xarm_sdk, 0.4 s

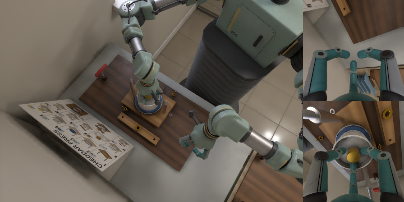R 489 -118 126, 0 1 -100, 74 -67 0, 43, tips 0 -29 147, 25 15 147, -26 15 147. L 510 179 201, 32 -3 -95, -90 -32 -29, 22, tips 0 19 132, 16 -9 132, -16 -9 132. Base. Camera 705 174 1031, -22 -27 -94, -78 63 0
right.set_servo_cartesian([489.1, -118.2, 125.7, -179.7, -0.2, 47.8])
right.set_gripper_position(258)
right.move_thumb(0.0, -29.4, 147.0)
right.move_index(25.4, 14.7, 146.8)
right.move_middle(-26.2, 14.5, 147.0)
left.set_servo_cartesian([510.3, 178.5, 201.2, -162.7, -7.1, -72.9])
left.set_gripper_position(131)
left.move_thumb(0.0, 19.2, 132.3)
left.move_index(16.4, -9.3, 132.1)
left.move_middle(-16.3, -9.2, 132.2)
base.move(0.0, 0.0, 0.0)

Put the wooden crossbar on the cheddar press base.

right.set_servo_cartesian([492.0, -117.4, 150.9, -181.5, -3.5, 45.6])
right.set_gripper_position(370)
right.move_thumb(0.0, -39.4, 147.0)
right.move_index(33.0, 19.2, 146.8)
right.move_middle(-34.2, 19.5, 147.0)
left.set_servo_cartesian([510.2, 178.4, 201.3, -162.7, -7.1, -72.9])
left.set_gripper_position(134)
left.move_thumb(0.0, 19.3, 132.2)
left.move_index(16.7, -9.4, 132.3)
left.move_middle(-16.6, -9.3, 132.4)
base.move(-0.1, 0.0, 0.0)
